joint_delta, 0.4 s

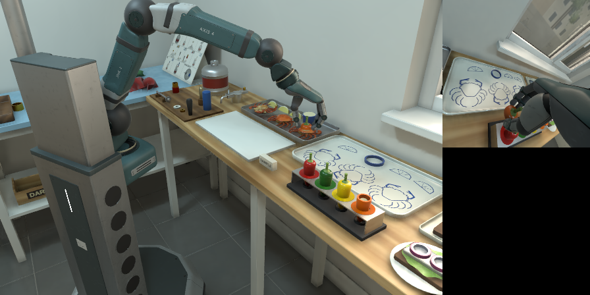R joints 70 20 92 32 0, 285 -563 181, 0 1 -100, 34 -94 0, 27, tips 15 25 125, 24 68 125, 6 67 126. Torso joints 475. Base. Camera -632 -863 605, 74 48 -46, 53 -85 -4

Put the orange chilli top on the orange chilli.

R576607335556496485t500504499i499499500m500499499 B500500500
